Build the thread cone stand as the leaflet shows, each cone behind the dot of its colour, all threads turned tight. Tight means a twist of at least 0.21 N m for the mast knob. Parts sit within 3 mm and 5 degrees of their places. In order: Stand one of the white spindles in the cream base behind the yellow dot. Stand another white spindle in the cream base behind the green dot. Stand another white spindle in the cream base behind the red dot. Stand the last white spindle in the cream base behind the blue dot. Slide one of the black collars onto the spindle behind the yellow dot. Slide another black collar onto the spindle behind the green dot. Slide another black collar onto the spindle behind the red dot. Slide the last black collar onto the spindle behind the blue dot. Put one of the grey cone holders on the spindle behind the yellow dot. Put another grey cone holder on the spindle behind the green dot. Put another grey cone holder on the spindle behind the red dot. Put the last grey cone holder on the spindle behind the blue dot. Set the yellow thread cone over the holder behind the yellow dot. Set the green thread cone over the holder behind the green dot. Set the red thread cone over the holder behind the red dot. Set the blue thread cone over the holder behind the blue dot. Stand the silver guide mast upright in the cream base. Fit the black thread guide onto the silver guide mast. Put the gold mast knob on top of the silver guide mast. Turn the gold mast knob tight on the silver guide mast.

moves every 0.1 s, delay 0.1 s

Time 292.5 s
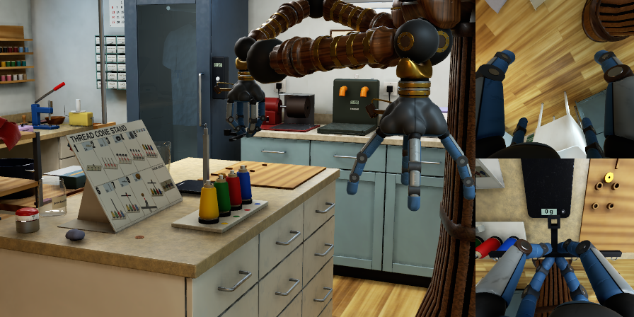C510 R503575814500600500593500538015t500481678i519499679m498515676r485502677e569465886 L582571568500600500518500598195t500610679i610500679m500390679r390500679e518511648

R492480442
R493480442
R493480442
R493479441
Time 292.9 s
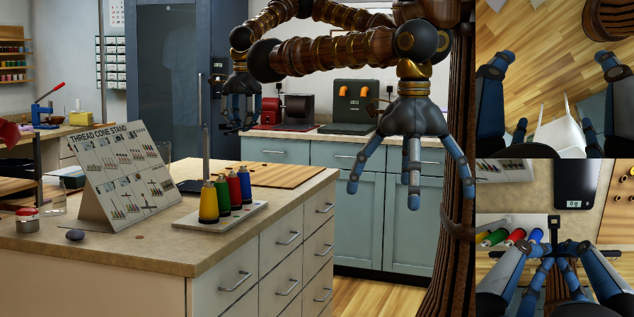C510 R500567787500600500593500538015t500481678i519499679m498515676r485502677e555465870 L582571568500600500518500598195t500610679i610500679m500390679r390500679e518511648

R493480442
R493480442
R493480443
R494482448
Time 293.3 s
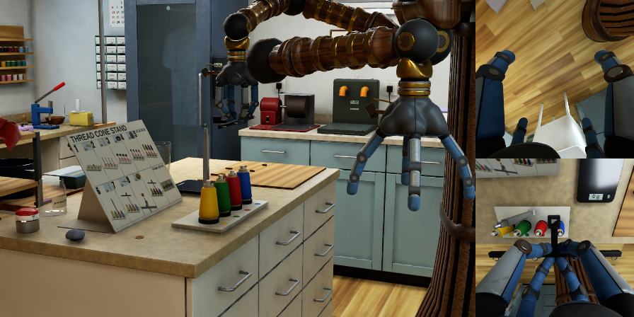C510 R496558761501600500593499538015t500481678i519499679m498515676r485502677e545463850 L582571568500600500518500598195t500610679i610500679m500390679r390500679e518511648

R495484456
R496489466t500520488i471502481m513488493
R498496477
R500503488
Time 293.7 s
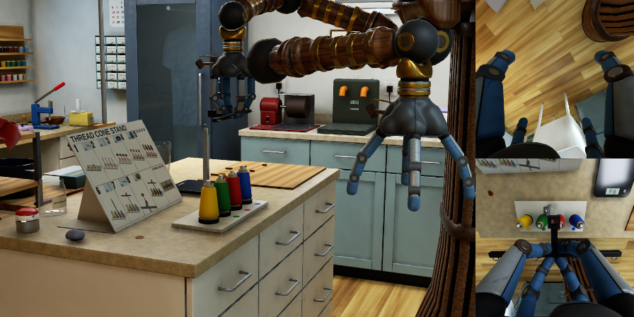C510 R494552740501600500593499538015t500481678i519499679m498515677r485502677e539463833 L582571568500600500518500598195t500610679i610500679m500390679r390500679e518511648

R501507496
R501505500
hold
hold
